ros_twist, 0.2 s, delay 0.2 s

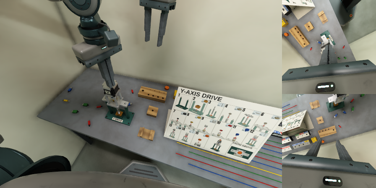R 624 31 1188, -1 1 -100, 57 82 0, 60. L 407 176 1107, 0 0 -100, -86 51 0, 3. Base. Head 9 50. Camera 131 12 1398, 63 10 -77, 15 -99 0

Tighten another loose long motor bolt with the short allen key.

right_twist: {linear: {x: 0.002, y: 0.002, z: -0.001}, angular: {x: 0.00, y: 0.00, z: 0.00}}
right_gripper: {position: 0.060}
left_twist: {linear: {x: 0.000, y: 0.002, z: -0.015}, angular: {x: 0.00, y: 0.00, z: 0.00}}
left_gripper: {position: 0.000}
cmd_vel: {linear: {x: 0.000, y: 0.000}, angular: {z: 0.00}}
head: {pan: 0.00, tilt: 0.00}
